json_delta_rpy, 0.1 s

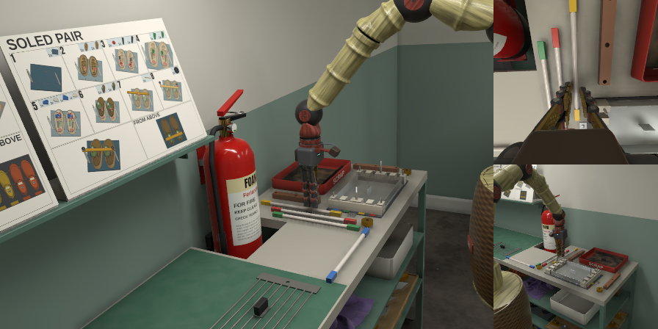R 641 -117 44, 1 0 -100, -31 -95 -1, 18. Base. Camera 462 1263 645, 25 -91 -32, -97 -23 -9

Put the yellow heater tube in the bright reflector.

{"arm": {"position": {"x": -0.1, "y": 0.6, "z": -6.6}}}
